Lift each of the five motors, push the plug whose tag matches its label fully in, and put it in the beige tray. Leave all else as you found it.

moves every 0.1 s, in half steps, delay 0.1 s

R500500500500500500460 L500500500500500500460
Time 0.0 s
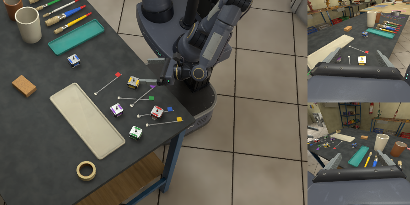C558 R470853625460525412408490539110e550788656 L521868513408533520526514596110e602790544

R501502492500500500460 L499500498499498498460
R503504478500500500460 L499502496497494500460
R507510451502496499460 L497504492493486498500
R512518422502492499467 L496508488491476495500
R515522402503486498500 L496508485489468493460
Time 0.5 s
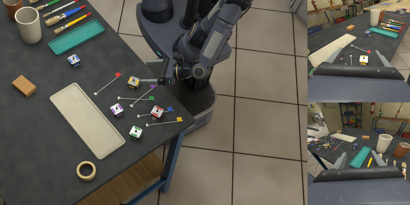C558 R471855616462526411407490536070e552789658 L520870511407536510517517597085e603789547

R519526388506480495500 L496508482488458491460
R519526388508476494500 L498508481489454489460
R520528386508474497500 L500508480492452486460
R519526391508476497500 L501508482496454485472
R521524394508476497500 L502508483500456484500
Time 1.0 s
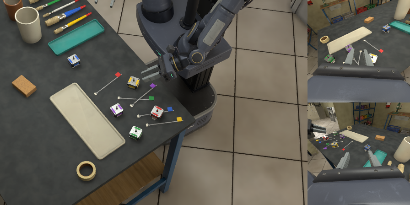C558 R476862587482533407402492516058e535788669 L519872506415544472481525595014e609789560

R520522396508476497500 L503510485505456483500e482494542
R519524394508476497500 L503512485509456483500e455488553
R517526392508476497500 L505514486515456480500e438488561
R521526390509474498500 L504512489520460480500e439492552
R522524389509474498500 L503512490522462480500e449494529
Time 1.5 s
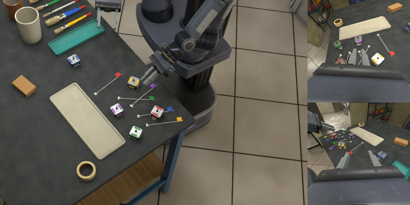C558 R481869559503539408400494494058e497796671 L520875502440561449451522584013e599787572

R519524388509474498500 L503514490526464477500
R519524388509474498500 L503514495530468477500e495496451
R520526386510474500500 L505514496534472476500e512498412
R522526386508474501500 L508512497536476474500
R521526390508476501500 L506512498537482473500
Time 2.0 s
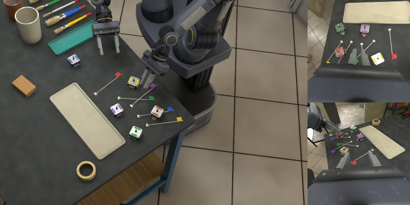C558 R486875531524546415404497471058e477805646 L521879501468584456433513573013e597787559

R519528391510476500500 L505512503540486474500
R517528395510476503500 L507510502539488475500e528556318
R519526394510476503500 L507506502539492475500
R519524394510476503500 L504506502536496477500
R517524398507478502500 L505508503531498481500
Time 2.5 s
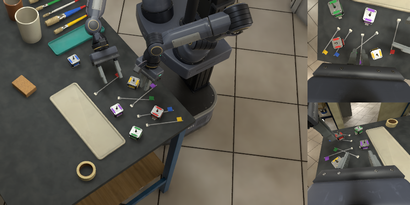C558 R491882502542554427413499450058e479813613 L522881501491599486429504570013e601799520

R516522406504484502500 L504506505523500484500
R511518423501492502500 L501504504517502489500
R508510445500496500500 L500502503511502494500
R503506468
R500500487
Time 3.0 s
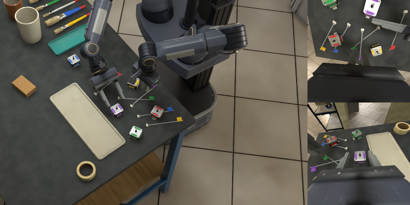C558 R494887484548556432418500443058e484824595 L522883501500600500429500571013e598805510

hold
hold
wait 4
R501496504 L501498504
hold
R501496504
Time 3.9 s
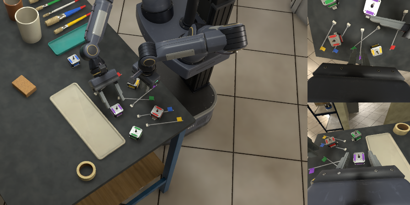C558 R494887484547556432418500443058e484825595 L522883501500600500429500571013e598805511

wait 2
R504512502
R504526502
R504544502501500502500
R501550502
R501542502
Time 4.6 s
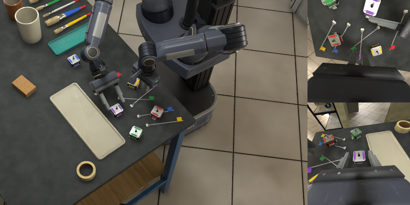C558 R494893484547556432418500443058e482828593 L522883501500600500429500571013e598805511

R500524503
hold
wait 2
R500498503500500500460
R500500503500500500460
R500500503498500501460
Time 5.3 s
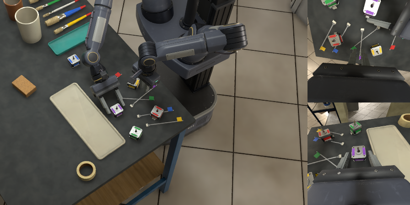C558 R494898484547556432418500443058e482830592 L522883501500600500429500571013e598805511

hold
R501496502500500500460
R501496502500500500490
R501490502500500500490 L500498503
R501476504499500498490 L498502501
